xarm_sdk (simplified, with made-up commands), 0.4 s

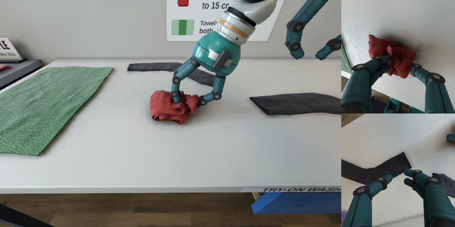R 486 -284 968, -1 0 -100, 33 94 -1, 24, tips 0 -21 145, 12 20 146, -12 20 146. L 469 -43 862, 4 40 -91, -9 -91 -41, 31, tips 0 25 145, 12 -24 147, -12 -24 146. Base. Head 0 40. Camera 193 0 1048, 77 0 -64, 0 -100 0
right.set_servo_cartesian([486.4, -284.2, 968.5, -179.7, -0.5, 160.7])
right.set_gripper_position(165)
right.move_thumb(0.0, -21.3, 145.1)
right.move_index(11.5, 20.3, 146.4)
right.move_middle(-11.5, 20.2, 146.3)
left.set_servo_cartesian([468.9, -42.6, 861.7, -156.1, 0.2, -5.8])
left.set_gripper_position(210)
left.move_thumb(0.0, 24.6, 145.1)
left.move_index(11.5, -23.7, 146.5)
left.move_middle(-11.5, -23.7, 146.3)
base.move(0.0, 0.0, 0.0)
head.move(-0.1, 40.1)

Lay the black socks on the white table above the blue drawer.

right.set_gripper_position(163)
right.move_thumb(0.0, -21.2, 145.1)
right.move_index(11.5, 20.1, 146.3)
right.move_middle(-11.5, 20.9, 146.6)
left.set_servo_cartesian([469.8, -45.5, 867.7, -156.6, 0.1, -5.8])
left.set_gripper_position(205)
left.move_thumb(0.0, 24.7, 144.9)
left.move_index(11.5, -23.4, 146.5)
left.move_middle(-11.5, -23.4, 146.3)
base.move(0.1, -0.1, 0.0)
